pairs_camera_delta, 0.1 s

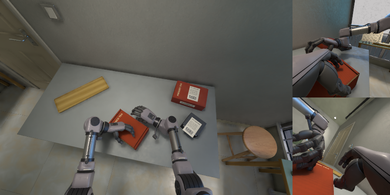R -72 120 834, -75 1 66, -47 -71 -52, 40, tips 15 19 124, 23 74 125, 5 74 125, -13 75 122, -34 75 110. L -116 246 771, 45 78 44, -82 55 -14, 65, tips 15 -6 125, 24 -87 126, 5 -87 126, -14 -87 122, -37 -91 108. Base. Head 0 63. Camera 905, 0 -45 -89

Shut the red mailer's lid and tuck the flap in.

R: position x=+0 y=+0 z=+0 grip=+1 thumb thumb_x=+0 thumb_y=+0 thumb_z=+0 index index_x=+0 index_y=+0 index_z=+0 middle middle_x=+0 middle_y=+1 middle_z=+0 ring ring_x=+0 ring_y=+0 ring_z=+0 little little_x=+0 little_y=+0 little_z=+0 | L: position x=-1 y=+2 z=+1 rotation rx=-0.6 ry=-0.5 rz=+0.2 grip=+1 thumb thumb_x=+0 thumb_y=+0 thumb_z=+0 index index_x=+0 index_y=-1 index_z=+0 middle middle_x=+0 middle_y=-1 middle_z=+0 ring ring_x=+0 ring_y=-1 ring_z=+0 little little_x=+1 little_y=+4 little_z=+1 | base forward=+0 left=+0 turn_left=+0.0
